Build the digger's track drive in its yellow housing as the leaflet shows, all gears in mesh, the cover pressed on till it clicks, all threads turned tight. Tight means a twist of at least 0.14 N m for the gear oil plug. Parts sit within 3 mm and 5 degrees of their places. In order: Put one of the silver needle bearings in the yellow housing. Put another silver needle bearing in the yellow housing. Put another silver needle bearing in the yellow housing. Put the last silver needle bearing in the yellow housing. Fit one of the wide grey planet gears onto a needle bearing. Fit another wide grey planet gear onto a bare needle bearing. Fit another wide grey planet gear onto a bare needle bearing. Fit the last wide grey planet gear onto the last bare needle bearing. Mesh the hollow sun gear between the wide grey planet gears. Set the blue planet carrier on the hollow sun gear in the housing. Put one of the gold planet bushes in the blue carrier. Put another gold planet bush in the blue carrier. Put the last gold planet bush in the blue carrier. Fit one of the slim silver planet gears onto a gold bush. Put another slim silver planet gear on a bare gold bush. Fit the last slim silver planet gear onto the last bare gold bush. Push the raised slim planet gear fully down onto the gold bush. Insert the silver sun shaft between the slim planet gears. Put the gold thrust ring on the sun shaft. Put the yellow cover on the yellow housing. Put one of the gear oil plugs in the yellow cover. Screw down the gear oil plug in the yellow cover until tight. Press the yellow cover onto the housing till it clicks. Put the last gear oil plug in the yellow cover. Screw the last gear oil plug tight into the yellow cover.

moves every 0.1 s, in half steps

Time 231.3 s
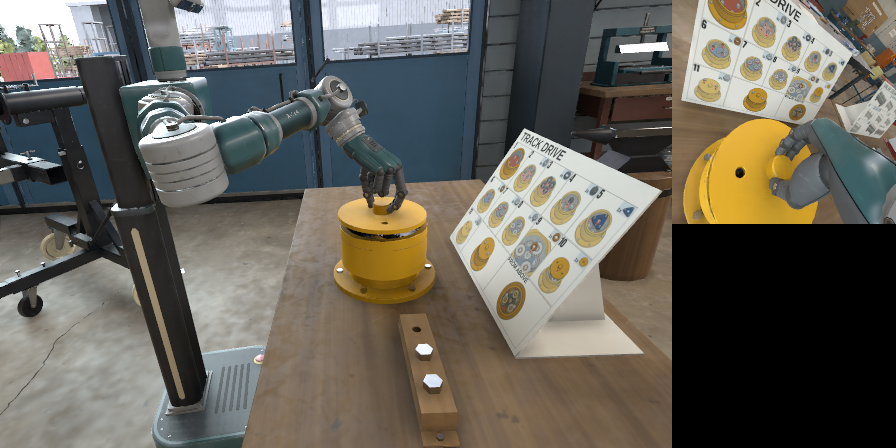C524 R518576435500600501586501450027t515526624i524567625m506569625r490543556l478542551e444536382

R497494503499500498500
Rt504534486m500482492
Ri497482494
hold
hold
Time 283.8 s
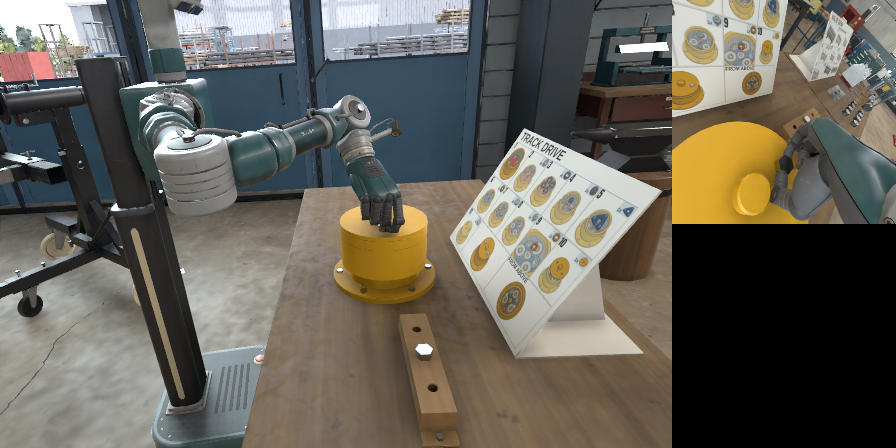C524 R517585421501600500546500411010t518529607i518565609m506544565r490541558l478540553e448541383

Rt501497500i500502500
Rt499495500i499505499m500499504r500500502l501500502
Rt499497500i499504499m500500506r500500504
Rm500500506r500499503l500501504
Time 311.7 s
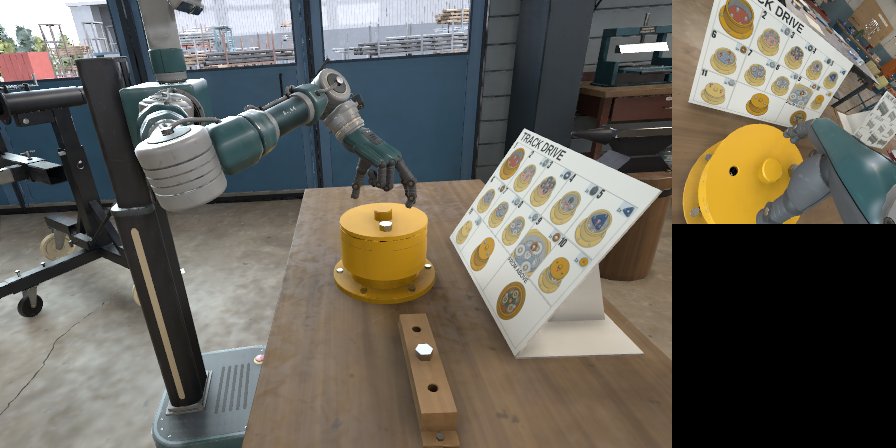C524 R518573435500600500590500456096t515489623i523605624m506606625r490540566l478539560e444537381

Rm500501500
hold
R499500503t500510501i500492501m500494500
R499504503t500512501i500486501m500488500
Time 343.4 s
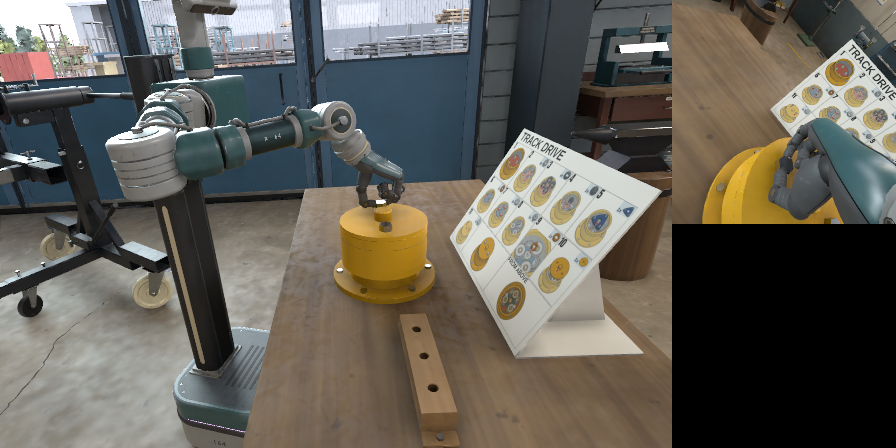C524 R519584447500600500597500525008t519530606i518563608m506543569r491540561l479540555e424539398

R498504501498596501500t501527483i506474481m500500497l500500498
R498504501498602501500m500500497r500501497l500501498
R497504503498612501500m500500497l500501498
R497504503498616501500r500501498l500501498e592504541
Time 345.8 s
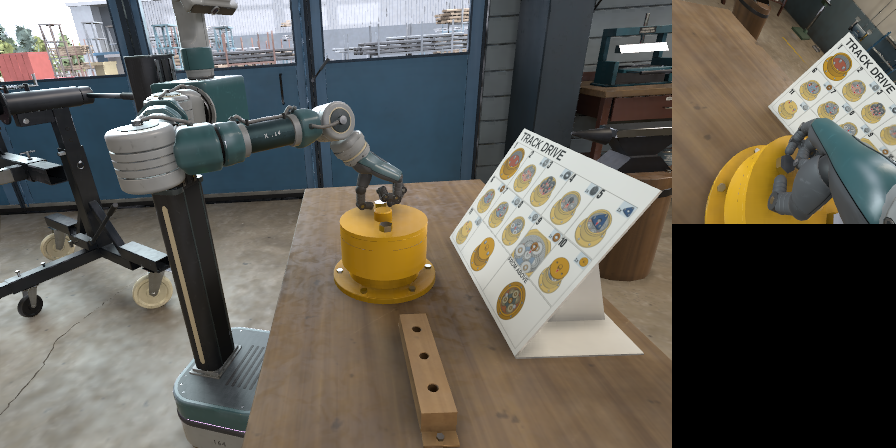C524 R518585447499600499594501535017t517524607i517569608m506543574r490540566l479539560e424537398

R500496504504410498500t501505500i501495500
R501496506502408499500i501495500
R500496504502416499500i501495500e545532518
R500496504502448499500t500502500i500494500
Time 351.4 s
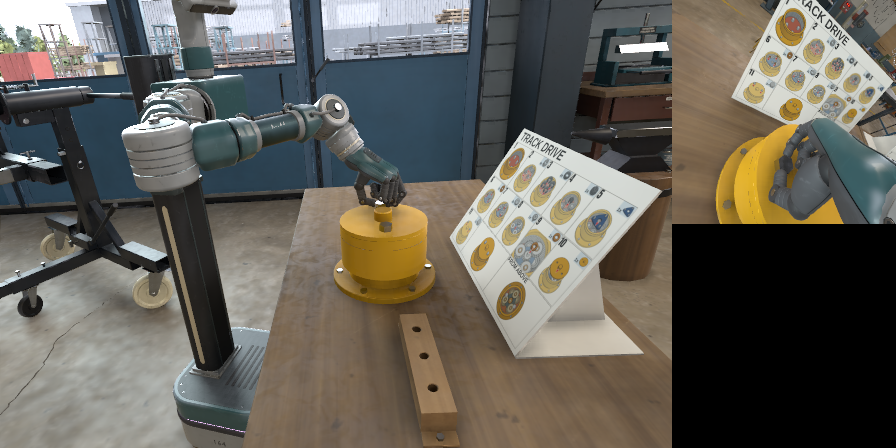C524 R518584447500600500594500465008t519531607i519563608m507544566r490540559l479540554e432537401

R498504505497616499500m500500497r500501498l500501498e596504545
R498502505497600499500t501516492i502484491m500500499
R500502504497558499500t500503499i500497499m500500501r500500501l500499501
R499502503498520501500t500499500i501500500l500499501
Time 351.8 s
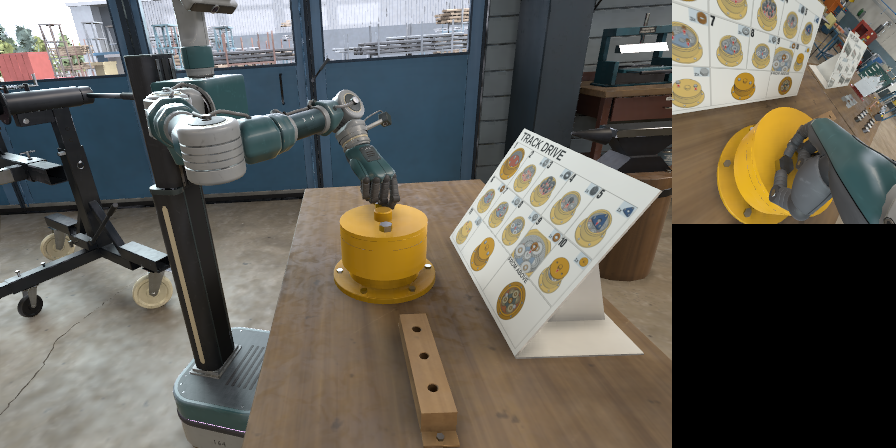C524 R518584448501600500553500415008t518531607i518563608m507544565r491541557l478541552e447538408

Rt501498500i501501500
Rt500497500i500502500
Rt500497500i500503500
Rt499495501i499505500m500500503r500500502l500500502
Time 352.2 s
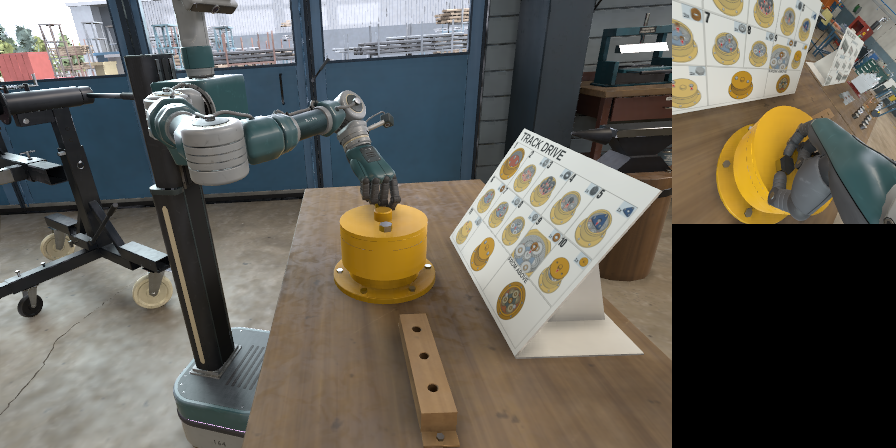C524 R518585448500600500552500415012t519527607i519565608m507544566r491540559l478540553e447538409

Rt499497500m500499505r500499503l500500503
Rm500500506r500498503l500500503
Rt499500499i499501500m500500505r500500502l500500503
R499498503500484500500r500500502
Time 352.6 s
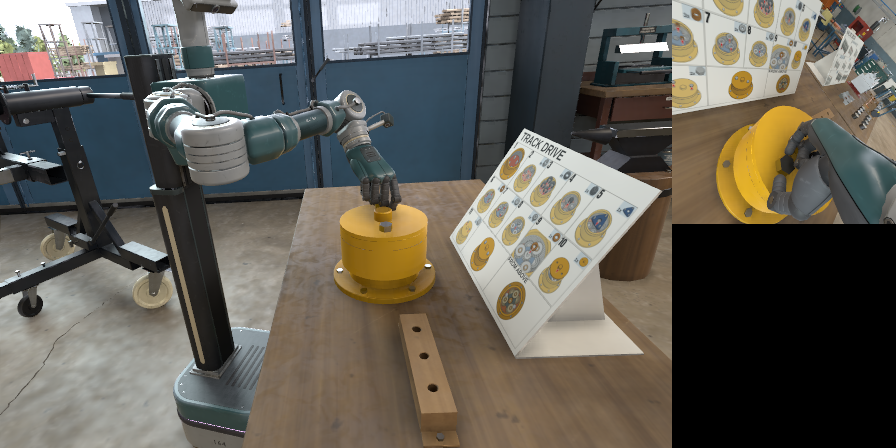C524 R518585448500600500552500415017t518525607i518569608m507544572r491539562l478540556e447538409

R500500500500442500500m499500502
R499500498502404499500r500500502l501500502e415494456
R497498499502388499500m500500501r499501503l501499502
R498498501502386499500r499500502l501500501
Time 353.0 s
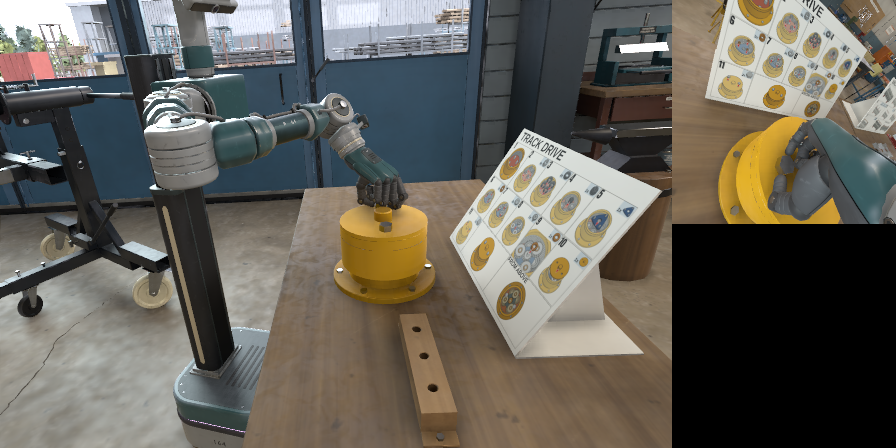C524 R518585447500600500590500456017t517525606i517569608m506544574r490540564l479539559e434537402

R501498502502394499500r500501501l500500501e433490477
R503498501502402499500r500500501
R502496504504408498500
R500496504504410498500
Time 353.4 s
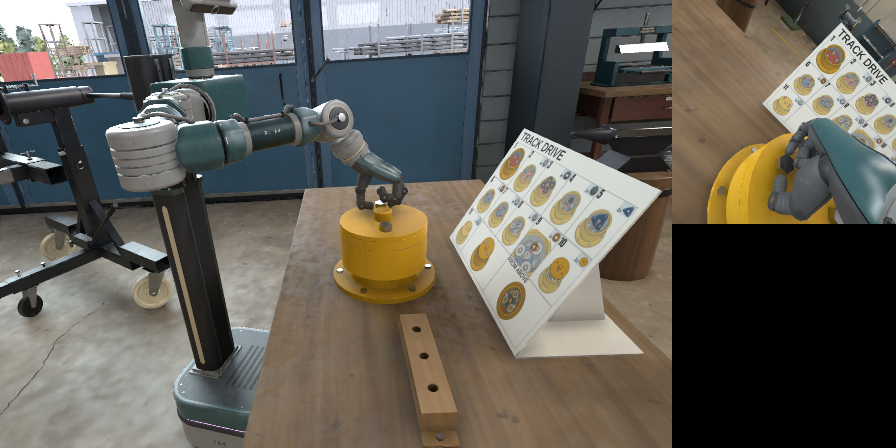C524 R519585447499600500597501526017t517525606i517569608m506544574r490540566l479539560e424536398

R500498504504412498500t500503500i500497500e510502502
R500496504502410499500t501505500i501495500
R500496504502408499500i501495500e541530515
R500496504502428499500t500503500i500495500
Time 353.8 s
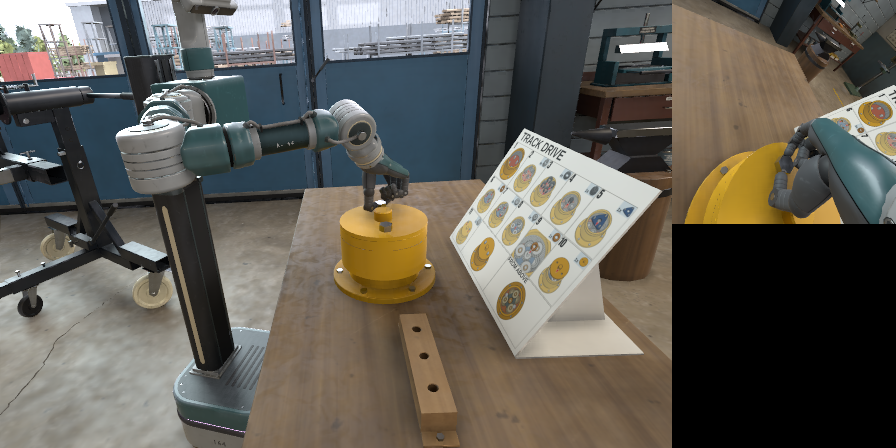C524 R519584447500600500562500578011t518528606i518565608m506544574r490540566l478539560e429538400

R500500504502464499500i500495500
R497498503500512500500t500503498i501494497m500500499r500501499l500500499
R498500501498558501500t500515493i503485491m500500497r500500497l500500498
R497502499498584501500t502523487i505479485l501500497
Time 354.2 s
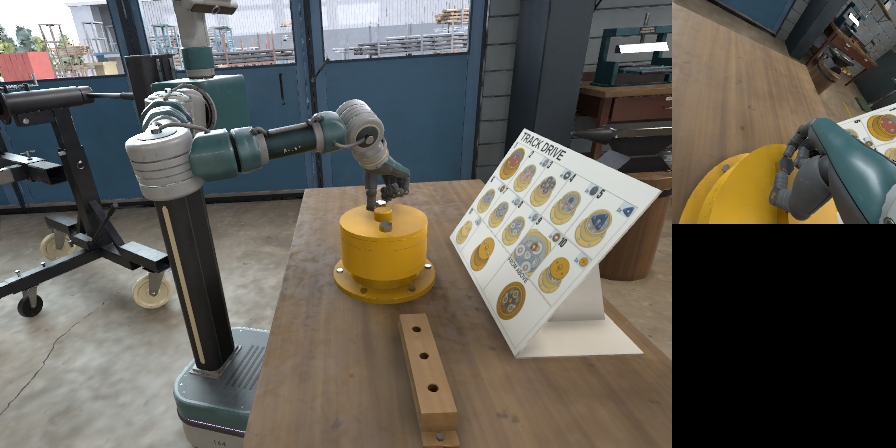C524 R519585448499600500564500577009t518529606i518562608m507544573r490540565l478540559e429540400

R497502499497590499500t503525486i505477484m500500497r500500497
R497502499497590499500t503525485i506476482m500500497r500500497l501501497
R497502499498590501500m500500497r500500497
R498504501500592500500m500500497r500500497l500500498e512484501
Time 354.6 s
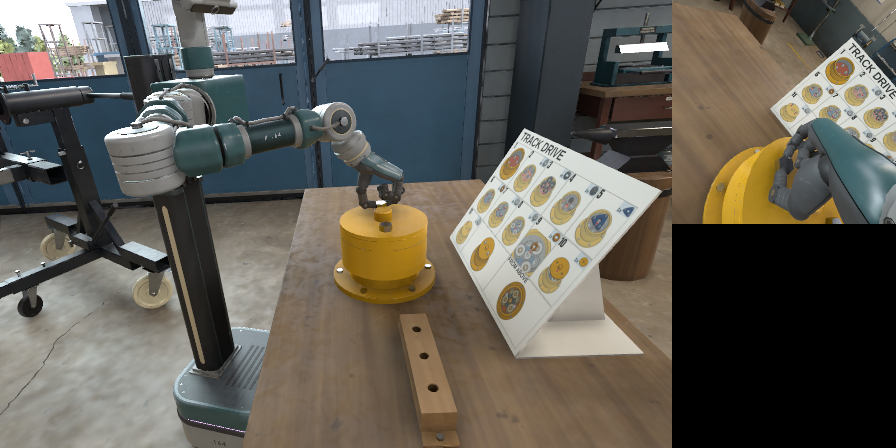C524 R519584447500600500597500524008t519530606i518563608m507544569r490540561l479540555e424537398

R498504501497594499500m500500497r500500497l500500498
R496504502497602499500
R497504503498612501500t500524485m500500497r500501497l500501498
R497504503498616501500
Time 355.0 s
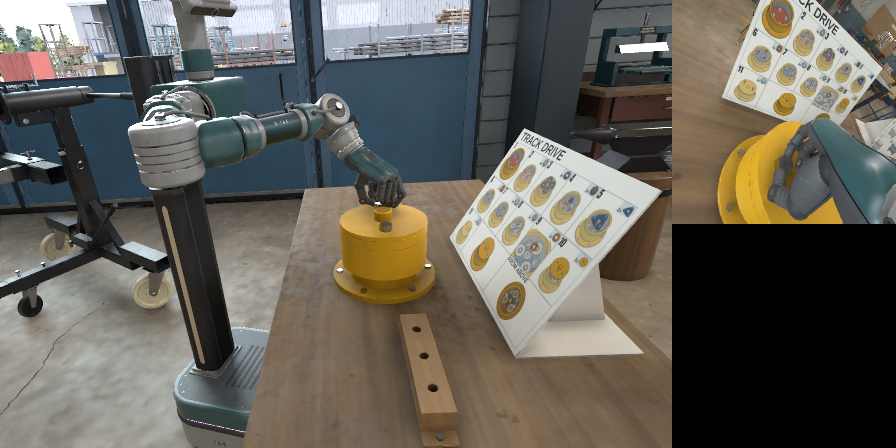C524 R518584447500600501589500454008t520531606i518563608m507544566r490540558l478540553e434536402

R498502505497612499500t500520490i505480487m500500498r500501499l500500499e595500548
R500502504496576500500t500508496i502491496m500500501r500500501
Rt500499500i500501500r500499501l500499501
R499502503498506501500r500499501
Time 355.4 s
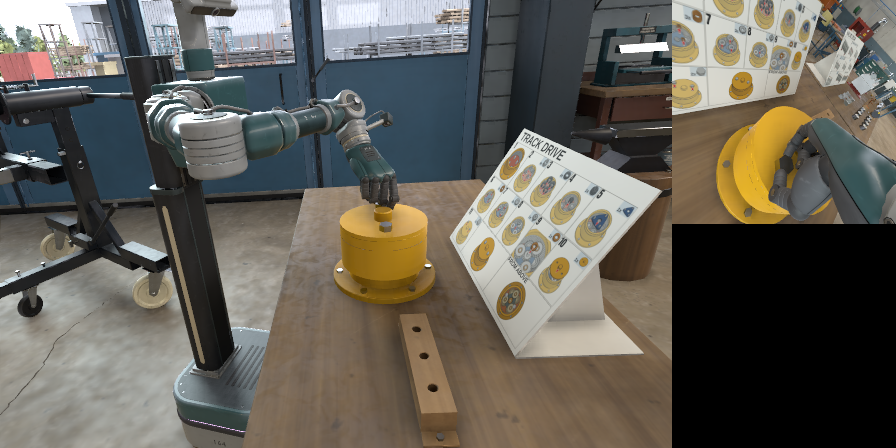C524 R518585448500600500552500415008t519531606i518563608m507544565r490540558l478540553e447536408

Rt501497500i500502500m500500501
Rt501497500i500502500
Rt500495500i499505500m500500501r500500501l500500501
Rt498496500m500500504r500500502l501499502
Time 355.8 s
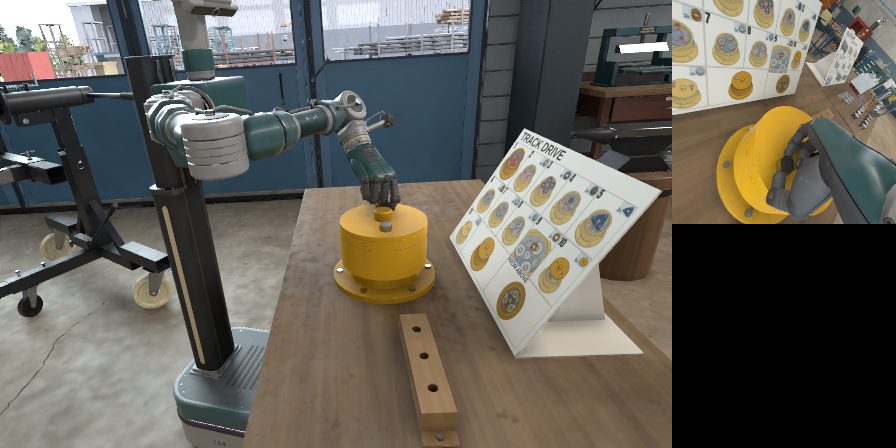C524 R518585448500600500552499415013t520527606i518566608m507544566r490540559l478540553e448536409

Rm500500506r500501504l501498503
Rt498500500m500500506r500500505
R499500503500496500500l500500502
R500500500502460499500t499500500m500500502r499500503l500500502
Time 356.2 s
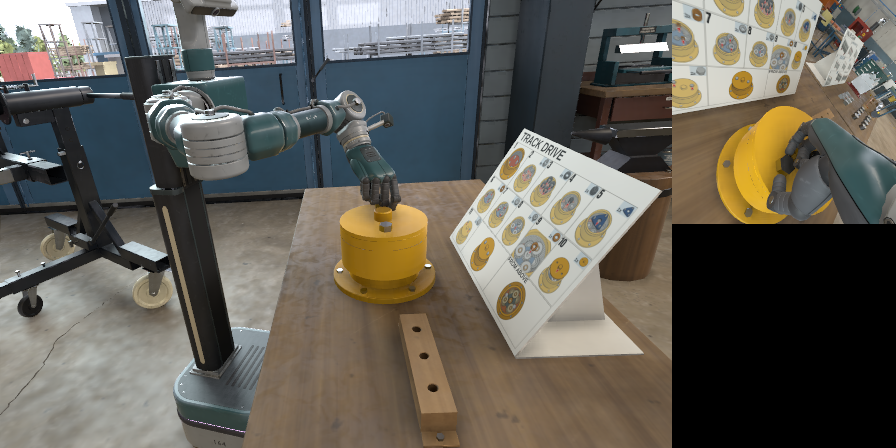C524 R518585448500600500553500415017t518525606i517569608m507544573r491540564l479538557e447536408

R499500498503416501500t499500500
R497498497502390499500m500500501r500500502l500500502e406494456
R498498501502386499500r500500501
R502498504502392499500
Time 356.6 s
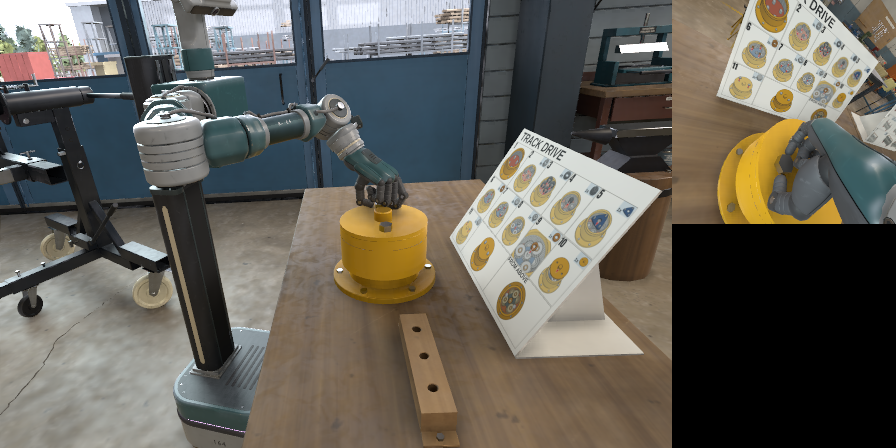C524 R518585447499600500595501468017t517525606i517569608m507544574r490540566l478538559e431535401

R503498503501402497500l501501501e446494482
R502498504501408497500
R499496503504410498500
R499496503504412498500i500499499
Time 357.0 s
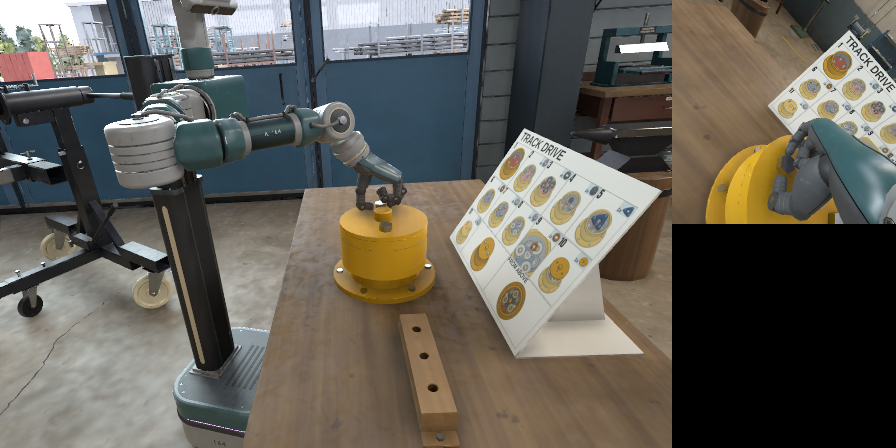C524 R518585447499600499594501534017t517525606i517569608m507544574r490540566l479539560e424535398

R502494504504410498500t501505500i501495500
R501496506502408499500
R500496504502414499500t500504500i500495500
R500498504502446499500t500502500i501495500
